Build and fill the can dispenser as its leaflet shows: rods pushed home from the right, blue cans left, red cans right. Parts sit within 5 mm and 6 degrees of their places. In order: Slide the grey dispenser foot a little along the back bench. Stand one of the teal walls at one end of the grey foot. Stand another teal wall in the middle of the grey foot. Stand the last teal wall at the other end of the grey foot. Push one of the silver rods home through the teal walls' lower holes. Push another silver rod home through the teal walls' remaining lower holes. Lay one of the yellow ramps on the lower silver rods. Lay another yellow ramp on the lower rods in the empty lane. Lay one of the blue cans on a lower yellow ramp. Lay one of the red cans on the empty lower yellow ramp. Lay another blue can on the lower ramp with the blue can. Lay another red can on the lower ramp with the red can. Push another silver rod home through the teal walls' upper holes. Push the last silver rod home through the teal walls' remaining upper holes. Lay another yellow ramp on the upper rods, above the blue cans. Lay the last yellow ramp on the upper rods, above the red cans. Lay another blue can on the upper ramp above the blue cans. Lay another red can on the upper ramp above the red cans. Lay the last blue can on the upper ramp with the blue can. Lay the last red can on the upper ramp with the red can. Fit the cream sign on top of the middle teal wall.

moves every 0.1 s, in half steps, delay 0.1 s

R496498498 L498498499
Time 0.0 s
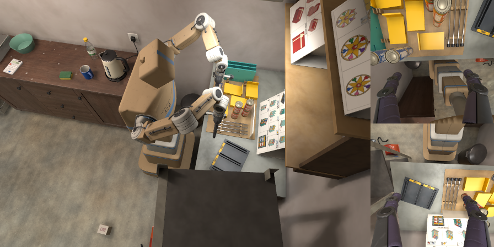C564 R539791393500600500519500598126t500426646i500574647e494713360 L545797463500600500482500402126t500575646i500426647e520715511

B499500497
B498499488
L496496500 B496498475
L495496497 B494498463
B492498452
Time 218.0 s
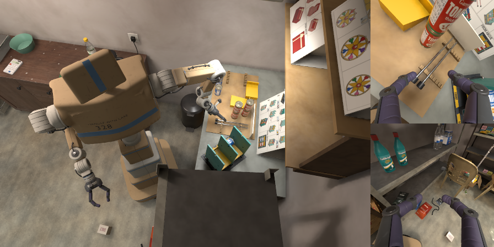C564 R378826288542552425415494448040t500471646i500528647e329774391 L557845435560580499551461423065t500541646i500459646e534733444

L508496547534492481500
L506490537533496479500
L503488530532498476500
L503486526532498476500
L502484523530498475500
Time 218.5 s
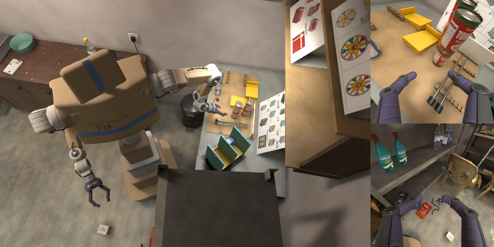C564 R378826288542552425415494448040t500471646i500528647e329774391 L559844446573564524548476416065t500541646i500459646e530741444

L504484520529498474500
L505486516530500472500
L508486511530502472500
L510484503528502471500
L513484493528502471500
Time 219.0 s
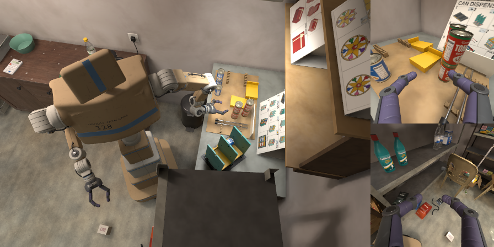C564 R378826288542552425415494448040t500471646i500528647e329774391 L561840451585538537544488411065t500541646i500459646e524754438

L515484483526504470500
L519484471525506472500
L522486460521506475500
L521486457517506479500
L517488462513506484500
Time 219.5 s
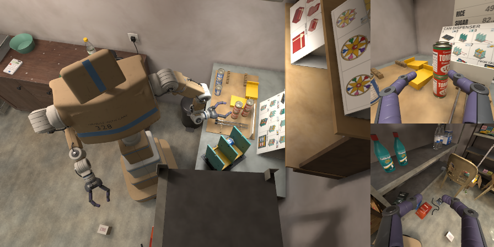C564 R378826288542552425415494448040t500471646i500528647e330774391 L567836445592507538538497408065t500541646i500459646e517765429

L511492474507504490500
L504496488
hold
hold
L518496509
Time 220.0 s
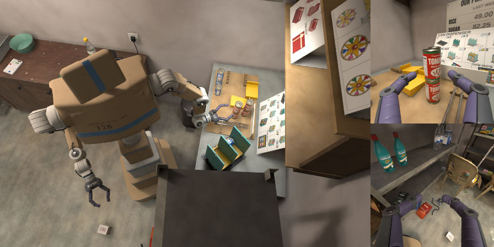C564 R378827288542552425415494448040t500471646i500528647e330774391 L569834440593500536536500407065t500541646i500459646e514768425

L537496516
L547494519
L544496520
L537496516
L524496510
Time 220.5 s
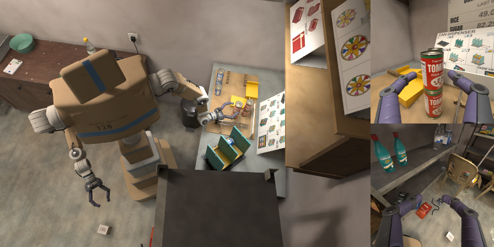C564 R378826288542552425415494448040t500471646i500528647e330774391 L580834444593500536536500407065t500541646i500459646e514768427

L513496504
hold
hold
hold
Lt500495500i500505500
hold
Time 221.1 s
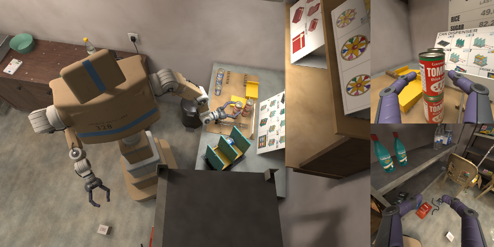C564 R378827288542552425415494448040t500471646i500528647e329774391 L582834445593500536536500407064t500541646i500459646e514768427

Lt500495500i500505500
Lt500496500i500505500
Lt500496500i500505500
Lt500496500i500505500
Lt500501500i500505500
Lt500495500i500508499
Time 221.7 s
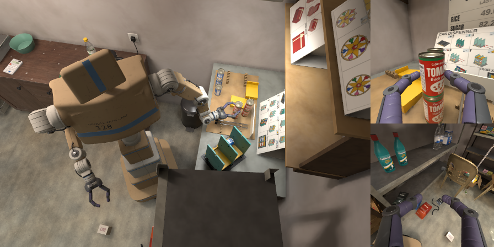C564 R378827288542552425415494448040t500471646i500528647e330774391 L582834445593500536536500407049t500534646i500468647e514768427

Lt500482496i500525493
Lt500470490i500539484
Lt500468488i500543480
Lt500467487i500545479
L497494501
L497480501
L498464499
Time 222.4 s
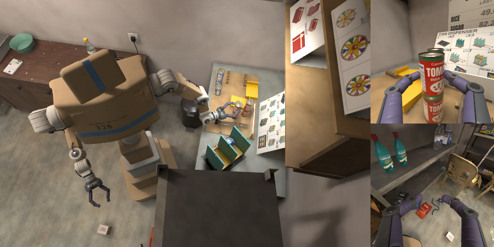C564 R378827288542552425415494448040t500471646i500528647e330774391 L582834445593501536536499407045t500531645i500469646e514768427

L498460499
L499464502501500498500
L499476502
hold
hold
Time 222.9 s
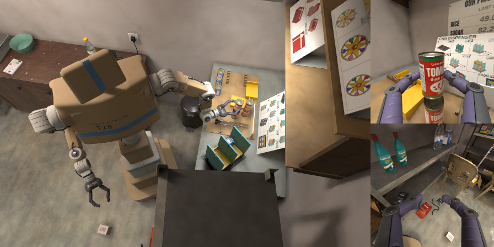C564 R378827288542552425415494448040t500471646i500528647e329774391 L582827445593500536536500407045t500531645i500469646e522761429

hold
L488482505503502508500
L479470512503502517500
L470466519500502527500
L462474521497502532500
L460486518494500535500
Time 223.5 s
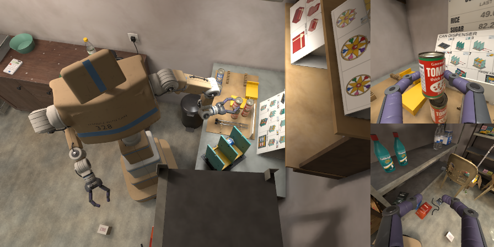C564 R378827288542552425415494448040t500471646i500528647e329774391 L579823447593511534534504406045t500531645i500469646e530751431

L458502513490498538500
L460516504487496536500
L461524498485496535500
L462528492481496533500
L461530485479496534500e496466540
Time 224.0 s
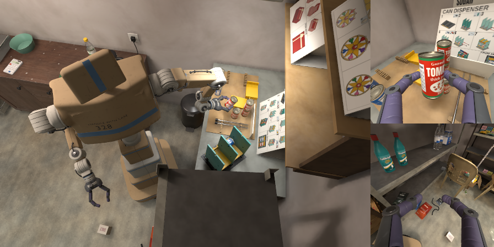C564 R378827288542552425415494448040t500471646i500528647e329774391 L568826450584543533534506406045t500531645i500469646e535738437

L460530478477496533500
L459528470478496531500
L456526462476496530500
L454522457474496530500
L453516447470498528500
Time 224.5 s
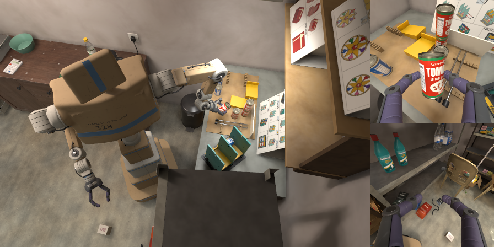C564 R378826288542552425415494448040t500471646i500528647e329774391 L558836443566571524536498407045t500531645i500469646e535730442

L453508438470498525500
L453500429469500522500
L454492423468502520500
L454484417466502519500
L457478411464504518500
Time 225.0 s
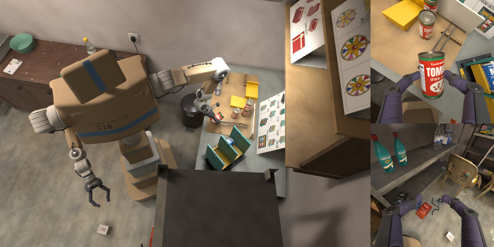C564 R378827288542552425415494448040t500471646i500528647e329774391 L545839426548588503540481410045t500531645i500469646e537726441

L462478411463506515500
L464480411464506513500
L468490412462506513500
L472504417462506510500
L476518423462504508500
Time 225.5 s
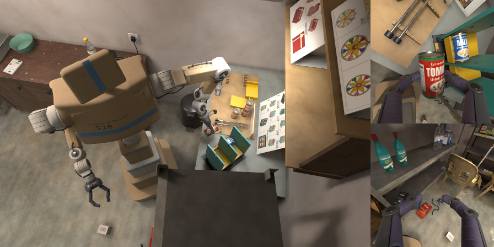C564 R378827288542552425415494448040t500471646i500528647e329774391 L535835402535590473540460418044t500531645i500469646e538725440

L481524435468502506500
L487524453476502504500
L493518470484502501500
L495510484491502500500
hold
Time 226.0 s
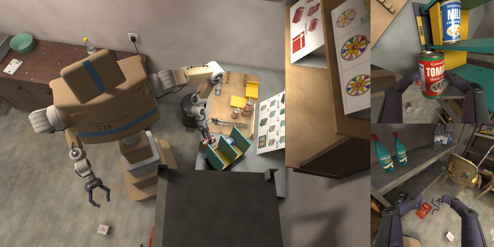C564 R378826288542552425415494448040t500471646i500528647e329774391 L531841387529582450541442429044t500531645i500469646e532737444

hold
hold
L504494491499500502500
L512492481
L515492479
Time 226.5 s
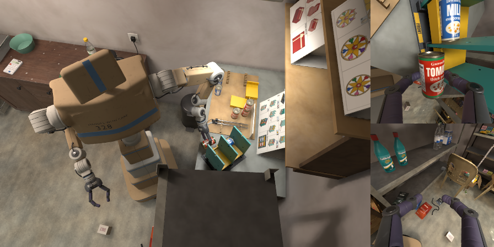C564 R378826288542552425415494448040t500471646i500528647e329774391 L531841385528581449541441430044t500531645i500469646e532738444

L514492485500498500500
L511492487
L512490486500496500500
L510490480500492500500
L511488474500488500500
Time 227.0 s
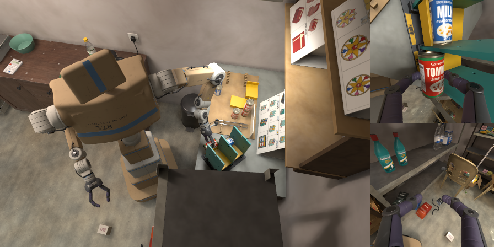C564 R378827288542552425415494448040t500471646i500528647e329774391 L536840381529581449543442431044t500531645i500469646e533737442

L513490469500488500500
L517494466500490500500
L521496463498494499500
L522500464
L524502465498500499500
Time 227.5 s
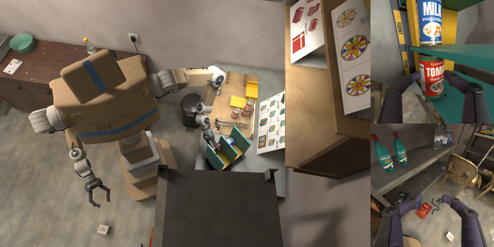C564 R378827288542552425415494448040t500471646i500528647e329774391 L541840372534581452548441435044t500531645i500469646e534739439

L521504468497500496500
L515506474494500495500
L513506479492500494500
L511506483490500493500
L512506486490500493500
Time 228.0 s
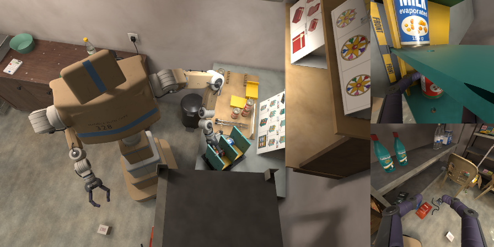C564 R378827288542552425415494448040t500471646i500528647e329774391 L546842364536577448546436438044t500531645i500469646e532744437

L509508487490500493500
L506506487492500494500
hold
L499498497
hold
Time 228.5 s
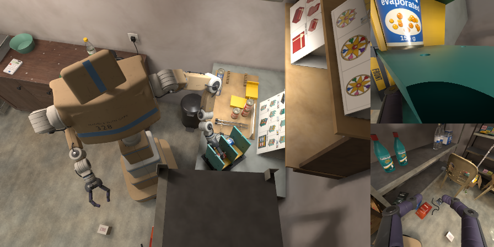C564 R378827288542552425415494448040t500471646i500528647e329774391 L548844361540572443543431442044t500531645i500469646e529749436

hold
Lt500476492i500536486
Lt500492498i500513497
Lt500501500i500499500
Lt500503500i500497500
Lt500505500i500496500
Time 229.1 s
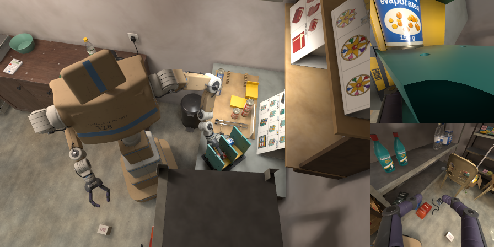C564 R378827288542552425415494448040t500471646i500528647e329774391 L548844361540572443543431442047t500532645i500468647e529749436

Lt500509500i500492500
Lt500507501i500490500
Li500490500
Li500491499
hold
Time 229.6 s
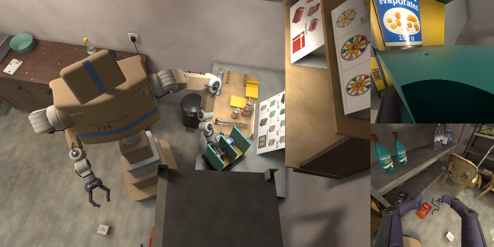C564 R378827288542552425415494448040t500471646i500528647e329774391 L548844361540572443543431442063t500541646i500461647e529749436

L496496504t500499500
L488480514
L479462530i500495500
L467448544
L456444556i500498501
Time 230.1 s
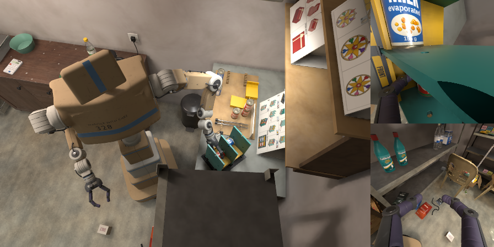C564 R379827288542552425415494448040t500471646i500528647e329774391 L547840364540572444543431442066t500540646i500458646e530746438

L449452566504500500500i500503501
L445464575511500501500i500505500
L449490580521500502500
L458516580531496500500
L475530581535490497500
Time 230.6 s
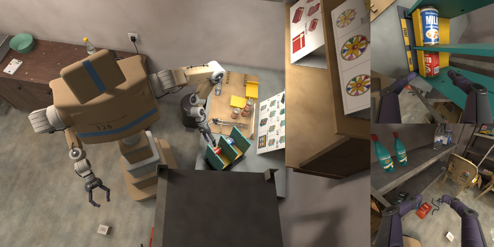C564 R378827288542552425415494448040t500471646i500528647e329774391 L534831382538578450544437436064t500540646i500459647e533735444

L491534580533482496500
L503534580530476495500
L511534577529474492500
L517532578529472492500
L522528576529474492500
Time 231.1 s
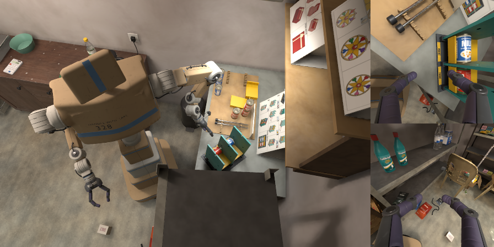C564 R378826288542552425415494448040t500471646i500528647e329774391 L532841404547586481553455428064t500540646i500460646e529739446

L523524579531476491500
L525522584532478489500
L522518589534480490500
L521512593537484489500
L517506591535490488500
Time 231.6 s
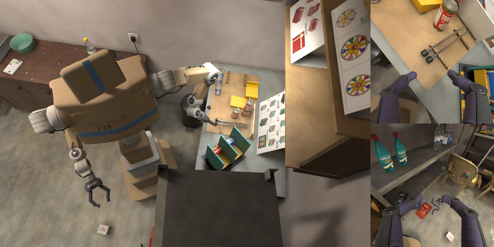C564 R378827288542552425415494448040t500471646i500528647e329774391 L539848427555583515565470430064t500540646i500460646e526743448

L516500593536492487500
L512494589535494484500
L510486583535496479500
L509478576532494476500
L509470567529492474500
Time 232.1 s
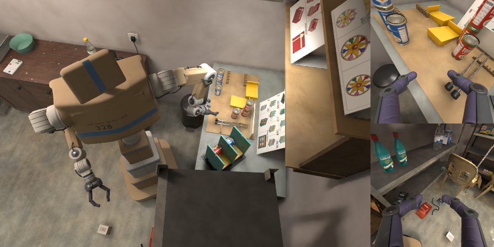C564 R378826288542552425415494448040t500471646i500528647e329774391 L544847452563566542566483427064t500540646i500460646e522747449

L508466555528490471500
L511464546526490470500
L516466535527490473500
L524470528530490477500
L530476521535492479500
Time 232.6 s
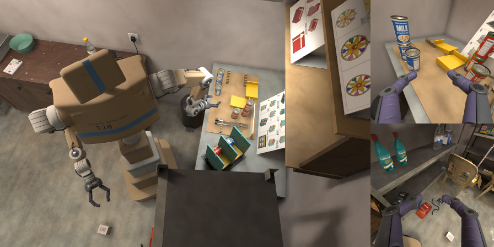C564 R378826288542552425415494448040t500471646i500528647e329774391 L547839467571537560568484429064t500540646i500460646e519753447

L531482518535496484500
L535488515533498487500
L531494513530500490500
L522496509523500494500
L516496504516500495500
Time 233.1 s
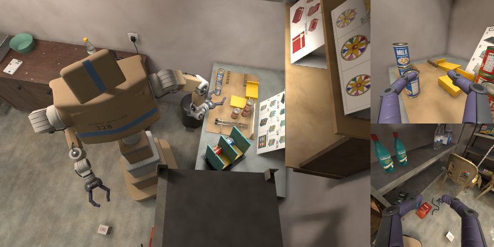C564 R378826288542552425415494448040t500471646i500528647e329774391 L556834472572507569569496428064t500540646i500460646e512763441

L508496502508500497500
hold
hold
hold
B497502505
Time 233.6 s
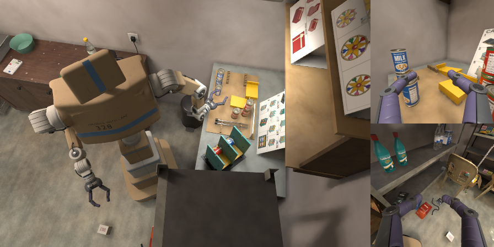C564 R378826288542552425415494448040t500471646i500528647e329774391 L559834473572500569569500428064t500540646i500460646e510767438

B489506519
L499498502 B479512535
B474515543
B477513538
B487508522
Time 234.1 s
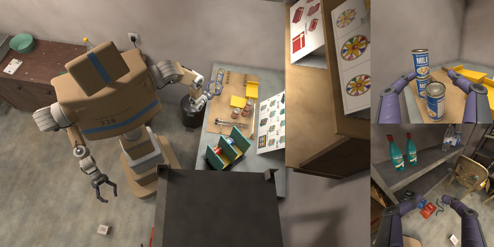C564 R390826297549552430420494440040t500471646i500528647e331774394 L551834498565500576576500435064t500540646i500460646e507767455

hold
hold
hold
hold
hold
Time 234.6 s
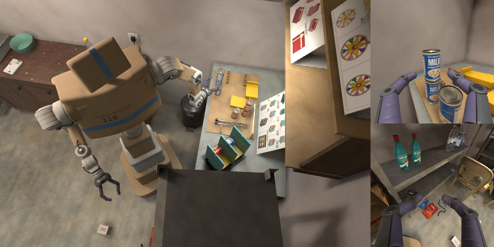C564 R392827297551552431422494438040t500471646i500528647e331774394 L548834503563500578578500437064t500540646i500460646e505767463

hold
hold
hold
L513496515
L527496531
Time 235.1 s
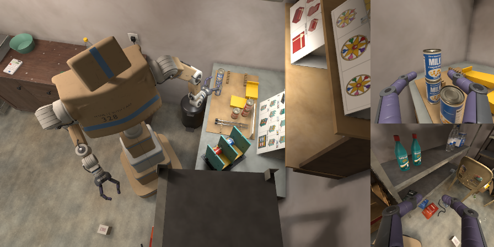C564 R393827298551552431422494438040t500471646i500528647e331774394 L549834504563500578578500437064t500540646i500460646e505767463

L532496538
L530496535
L523496530
L516498521
L508498511
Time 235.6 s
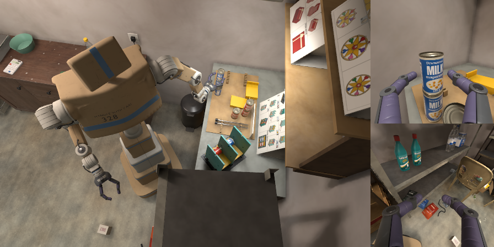C564 R393826298551552431422494438040t500471646i500528647e331774394 L557834513563500578578500437064t500540646i500460646e504768461

hold
hold
hold
Lt500495500i500505500
hold
Lt500495500i500505500
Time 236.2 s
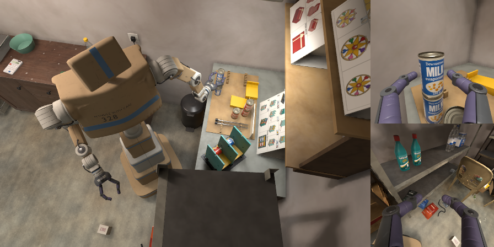C564 R393826298551552431422494438040t500471646i500528647e331774394 L557834514563500578578500437059t500538646i500462646e503769461

Lt500495500i500505500
Lt500495500i500505500
Lt500495500i500505500
Lt500499500i500501500
Lt500487497i500518496
Lt500476492i500535488
Lt500468487i500545480
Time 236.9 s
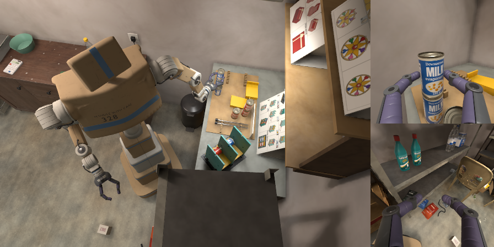C564 R393826298551552431422494438040t500471646i500528647e331774394 L557834514563500578578500437046t500531646i500468646e504768461

hold
Lt500468487i500545479
L498488499
L498470499
L500460500
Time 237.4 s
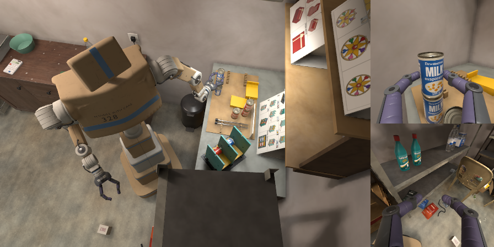C564 R393827298551552431422494438040t500471646i500528647e331774394 L557833514563500578578500437044t500529646i500468646e504768462

L500460500
L498470499
hold
hold
hold
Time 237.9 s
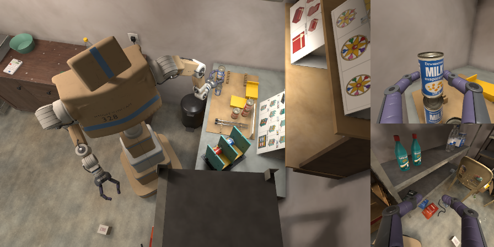C564 R393826298551552431422494438040t500471646i500528647e331774394 L557827514563500578578500437044t500529646i500468646e510759469

L501484485495504502500
L502472465488510505500
L503464445482516509500
L504464428478518509500
L507468414473520509500
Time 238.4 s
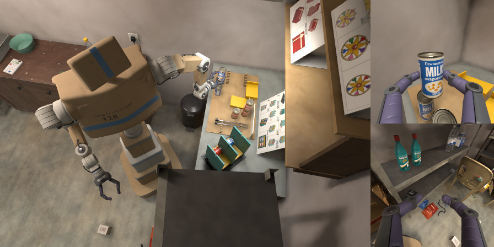C564 R393826298551552431422494438040t500471646i500528647e331774394 L558822505569511572572497431044t500529645i500468646e515750473

L509476406472520511500
L509482397471520513500
L508490394472520515500
L504496397473518518500
L500498397475518519500
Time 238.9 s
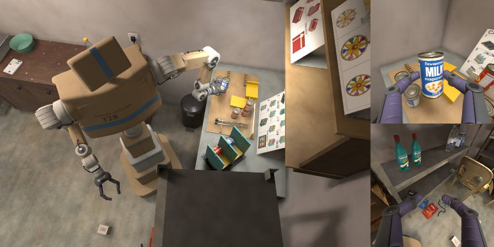C564 R393827298551552431422494438040t500471646i500528647e331774394 L561819479577536553560486422044t500529645i500468646e528735470

L492500404476518521500
L487502411475520523500
L482506415477518524500
L478506419479516525500
L473508424478516527500
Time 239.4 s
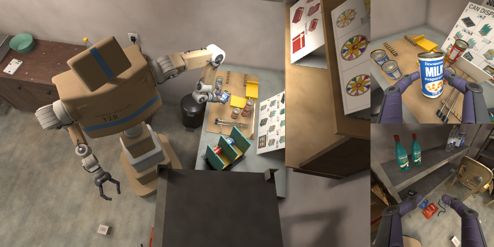C564 R393827298551552431422494438040t500471646i500528647e331774394 L558821455574560530551480417044t500529645i500468646e533727466

L472508426476516526500
L473508428475516523500
L475508429471516521500
L477508430469516518500
L480508432468514515500
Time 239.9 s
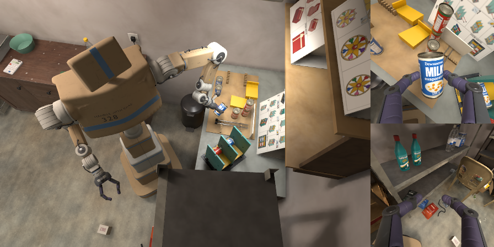C564 R393827298551552431422494438040t500471646i500528647e331774394 L551825436561579505545471415044t500529645i500468646e535723465

L484508434465514512500
L487510436464514509500t500469488i500546478
L490512439465516507500
L495516439465516507500
L499522439468514511500
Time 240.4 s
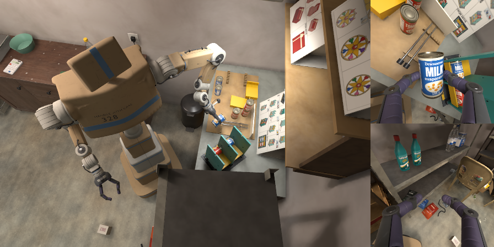C564 R393827298551552431422494438040t500471646i500528647e331774394 L548829418551582473538451422044t500529646i500468646e534725466

L504528437468514515500e498524490
L512532445475514519500
L516534454483510521500
L516530468492506521500
L513520479496504516500
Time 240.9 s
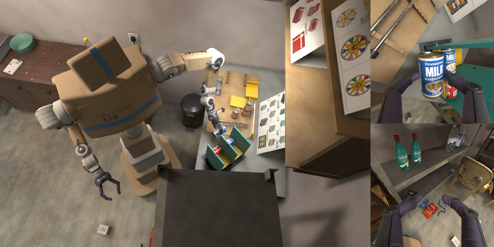C564 R393827298551552431422494438040t500471646i500528647e331774394 L550838403535580451538440430044t500529646i500468646e533732464

L506508492
R497498501
hold
hold
L497496501
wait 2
L496496503
hold
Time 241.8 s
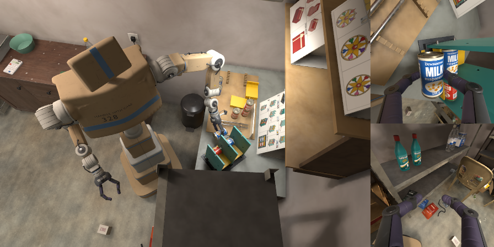C564 R393827298551552431422494438040t500471646i500528647e331774394 L552841401530581450541441430044t500529646i500468646e533733462

hold
hold
L502496492497502501500
L505496485496502503500
L510494480
L513492479
